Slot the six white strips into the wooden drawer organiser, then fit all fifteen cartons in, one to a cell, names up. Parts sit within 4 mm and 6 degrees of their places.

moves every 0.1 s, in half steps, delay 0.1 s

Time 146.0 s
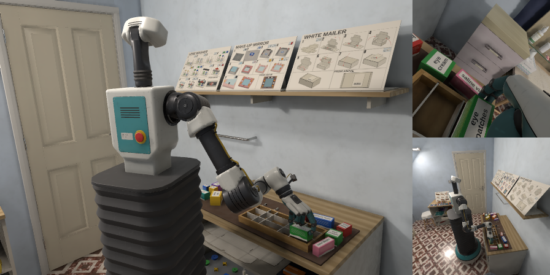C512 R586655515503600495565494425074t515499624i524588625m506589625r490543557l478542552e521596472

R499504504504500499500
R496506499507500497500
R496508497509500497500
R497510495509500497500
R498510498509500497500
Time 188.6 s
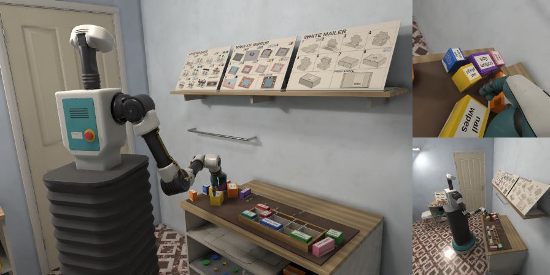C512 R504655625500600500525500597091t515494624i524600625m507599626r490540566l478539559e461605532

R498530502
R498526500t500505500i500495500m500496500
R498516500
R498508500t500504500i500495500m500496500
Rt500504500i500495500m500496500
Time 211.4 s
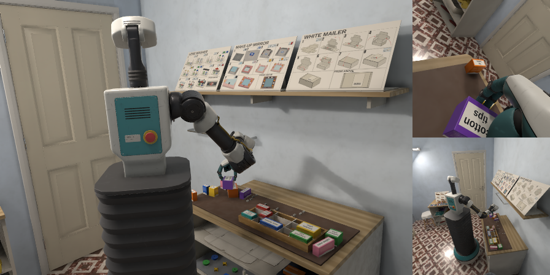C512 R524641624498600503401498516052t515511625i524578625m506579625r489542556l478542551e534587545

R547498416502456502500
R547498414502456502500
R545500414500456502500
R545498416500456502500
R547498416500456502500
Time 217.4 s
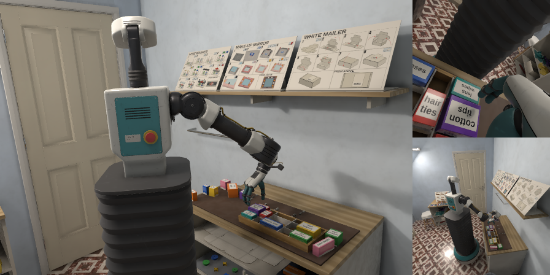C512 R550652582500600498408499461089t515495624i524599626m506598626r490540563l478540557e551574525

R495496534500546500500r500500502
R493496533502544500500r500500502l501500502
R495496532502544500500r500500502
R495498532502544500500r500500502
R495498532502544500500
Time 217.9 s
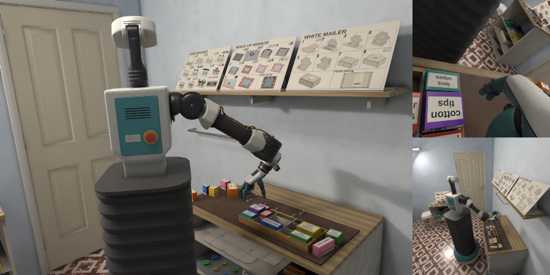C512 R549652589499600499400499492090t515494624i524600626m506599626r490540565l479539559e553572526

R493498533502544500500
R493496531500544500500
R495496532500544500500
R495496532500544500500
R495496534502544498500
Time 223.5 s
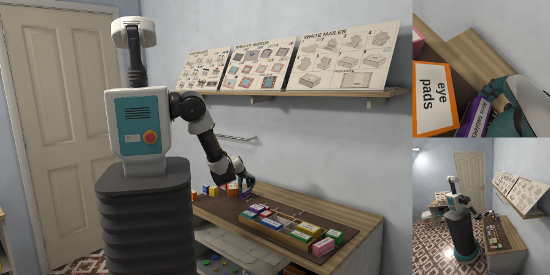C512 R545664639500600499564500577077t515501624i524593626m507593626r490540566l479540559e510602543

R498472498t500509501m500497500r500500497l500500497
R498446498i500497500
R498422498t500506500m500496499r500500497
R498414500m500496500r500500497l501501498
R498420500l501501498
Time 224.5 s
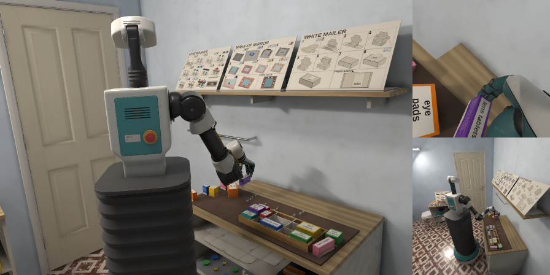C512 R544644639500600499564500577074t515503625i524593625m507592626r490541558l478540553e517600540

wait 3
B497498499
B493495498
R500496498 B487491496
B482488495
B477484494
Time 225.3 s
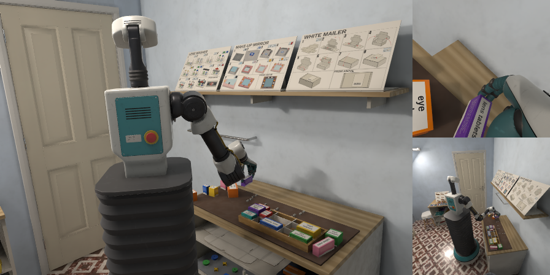C512 R549644634501600499565500576074t515503625i524593625m507592626r490541558l478540553e521600535

B472481492
B468478491
B465476490
B463474489
B460473488
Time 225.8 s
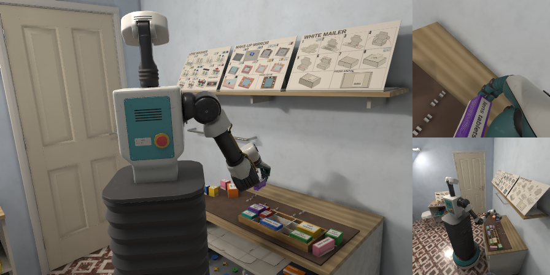C512 R566644615500600499567500574074t515503625i524593625m507592626r490541558l478540553e534600517

B458471488
B458471488
B458471488
B458472488
B460473489
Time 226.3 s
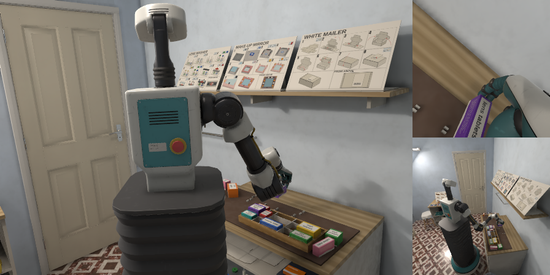C512 R587644589500600499570500571074t515503625i524593625m507592626r490541558l478540553e551600493

B462474489
B465476490
B469478491
B473481492
B477484494
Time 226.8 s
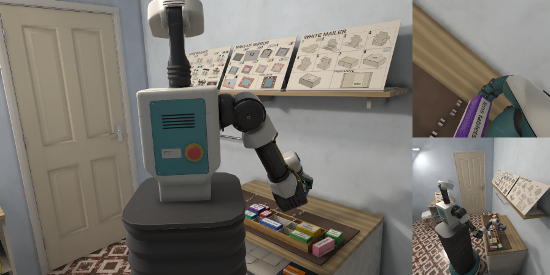C512 R603644567500600500573500569074t515503625i524593625m507592626r490541558l478540553e563600473

B482488495
B488491496
B493495498
hold
hold
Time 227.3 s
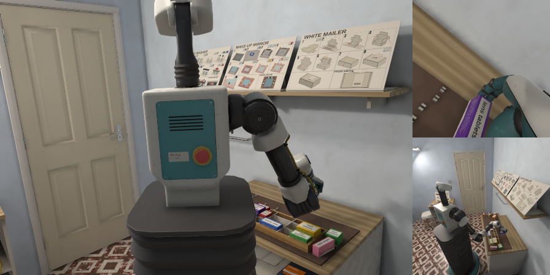C512 R608644560500600500573500568074t515503625i524593625m507592626r490541558l478540553e567600466

hold
hold
hold
hold
hold
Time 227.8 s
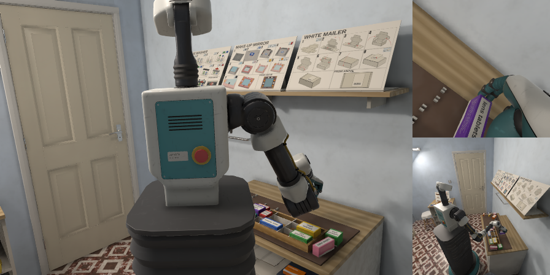C512 R608644560500600499573500568074t515503625i524593625m507592626r490541558l478540553e567600466

hold
hold
R497496493500490500500
R496496485500478498500
R495494477498466498500
R494496473499462496500
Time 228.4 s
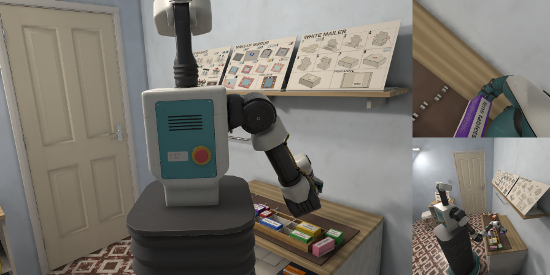C512 R607644559501600499567500574074t515503625i524593625m507592626r490541558l478540553e570599462

R494496473499458496500
R492498472500458498500
R494496473500456498500
R494496473500458498500
R494496473501458496500
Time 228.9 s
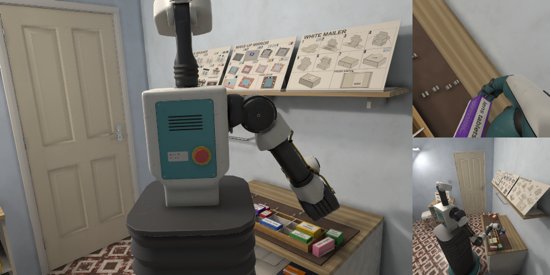C512 R607644552504600500538499592074t515503625i524593625m507592626r490541558l478540553e580595450

R494496473500458498500
R494496471500456498500
R494496473500458498500
R494498473501458496500
R494498473501458496500
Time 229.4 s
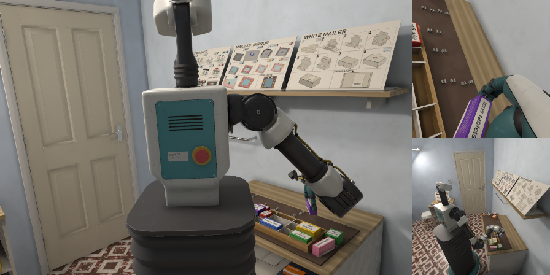C512 R606644546506600502505498600074t515503625i524593625m507592626r490541558l478540553e590585442

R494496471500456498500
R494496471502456498500
R494496473502456498500
R494498473502458498500
R494498473500458498500
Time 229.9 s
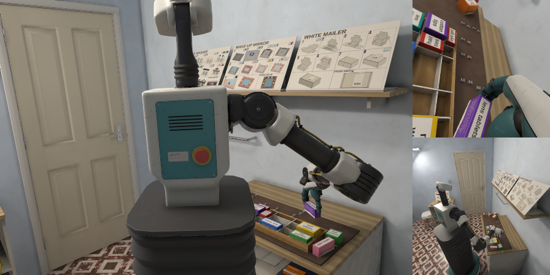C512 R605644539508600506470497595074t515503625i524593625m507592626r490541558l478540553e600573438

R494498473500458498500
R494500473502458498500
R494504475502462498500
R495514479502468500500
R494520485500476500500
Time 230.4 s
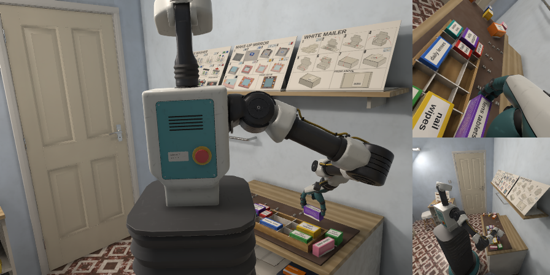C512 R604645533507599510441496580074t515503625i524593625m507592626r490541558l478540553e605564439

R495514491500486500500
R497506495500494500500
R498498500
hold
hold
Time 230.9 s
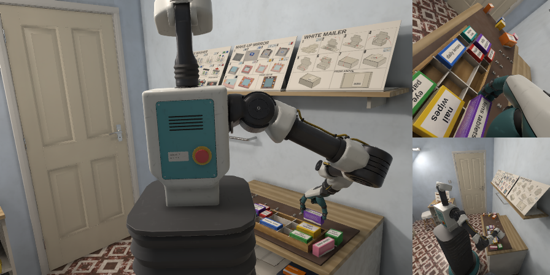C512 R603648532506599511434495575074t515503625i524593625m507592626r490541558l478540553e604566439

hold
hold
R498498502
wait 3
R498498500
R498504500
R498508500500500498500
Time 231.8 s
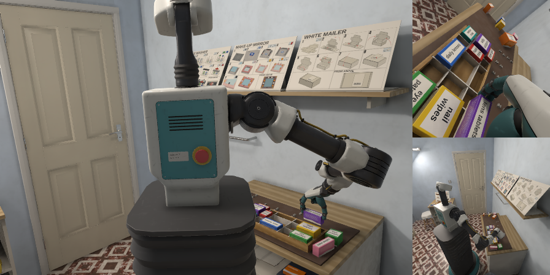C512 R604648532506599511434495575074t515503625i524593625m507592626r490541558l478540553e603567439

R498510500
R498510500
R500510500i499497500r500501499l500501499
R500510502502500498500
R500510502
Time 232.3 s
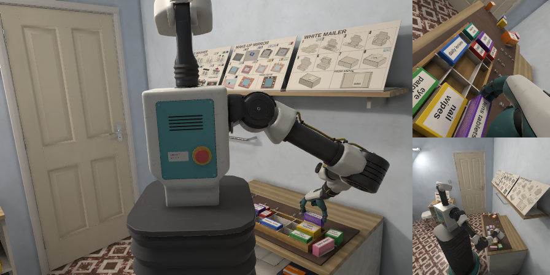C512 R604651532507599511434496575074t515503625i524592625m507592626r490542558l478541553e601571439

R498510500
R498510500
R498510500500500498500
R498510500
R498508500
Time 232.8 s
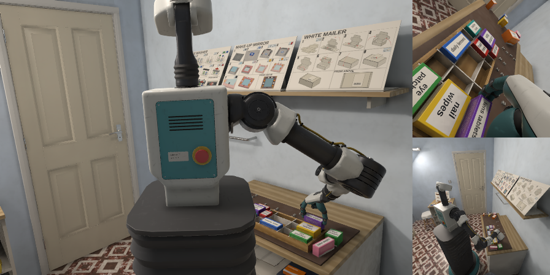C512 R604654532508599512434496575074t515503624i523592625m506592626r490542557l478541552e599574439

R498506498
R498502498
R500502498496502501500
R500506502491502505500
R501508506489500506500
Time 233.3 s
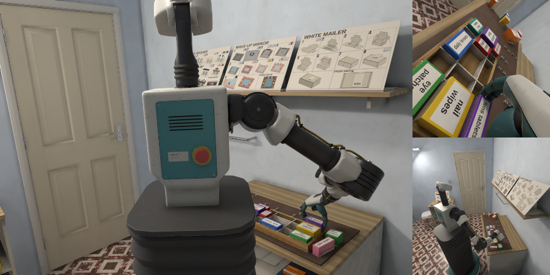C512 R604656531507599511434496575074t515503624i523592625m506592626r490542557l478541552e598576440

R501510506489500506500
R501508506489500504500
R501510506489500504500
R499510504
R498508502496500501500
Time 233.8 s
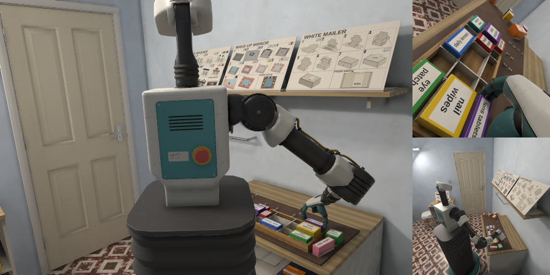C512 R605659532502600503434500575074t515503624i523592625m506592626r490542557l478541552e594581446

R498508500
R498510500
R498508500
hold
hold
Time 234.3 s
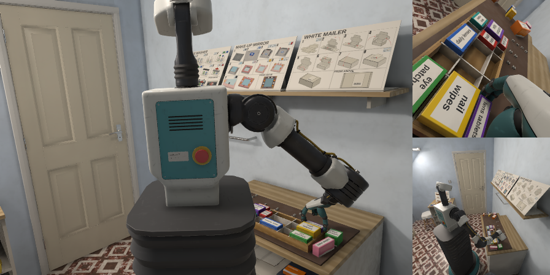C512 R605662532502600501434500575074t515503624i523592625m506592626r490542557l478541552e593583448

hold
Rt499503500i500499500m500498500
R498494500t500501500i500500501m500499500
Rt500498500i500502500m500502500
R498490500t500496500i500504500m500505500
R498470502t500493500i500505500m500506500r500500502l500500502
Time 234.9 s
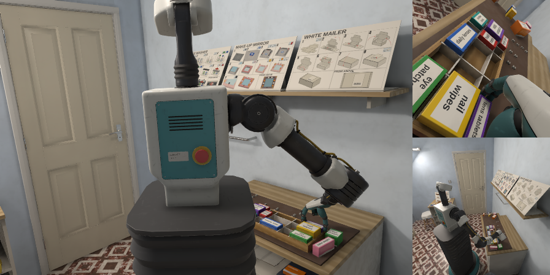C512 R605662532502600501434500575079t515500624i523595625m507595626r490542557l478541552e593583447

R498450500t500495500i500504500m500504500l500499504
R498438500r500498506
R496444499l501498504
R496462499r500499505
Rr500500502l501499503
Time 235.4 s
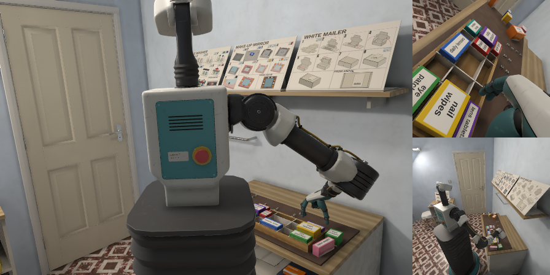C512 R605651532502600502434500575088t515495624i523599625m507598626r490540564l478539558e600574444

Rr500500502
hold
hold
B501502499
B504507497
B509514494
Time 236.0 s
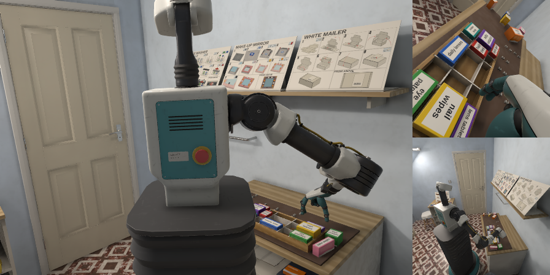C512 R604650532502600502435500576088t515495624i523599625m507598626r490540566l479539559e599573444

B515522491
R493496505 B520530488
B524537486
B528544483
B531548481
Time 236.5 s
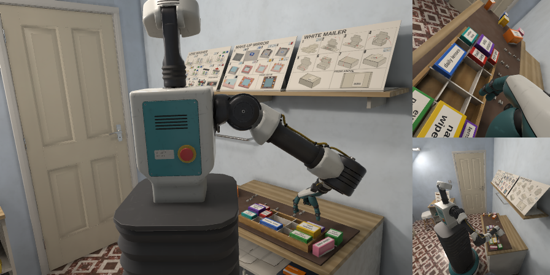C512 R594650538502600501437500578088t515495624i523599625m507598626r490540566l479539559e583574450

R500498500500500500500 B534552479
B537556477
B540560475
B540561475
B541562475
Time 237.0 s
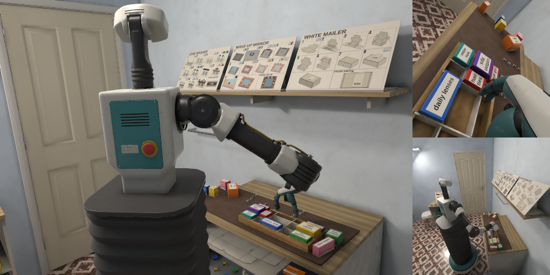C512 R574650549502600502444500583088t515495624i523599625m507598626r490540566l479539559e555573463

B541562475
B540560476
B538557477
B535554478
B532549480
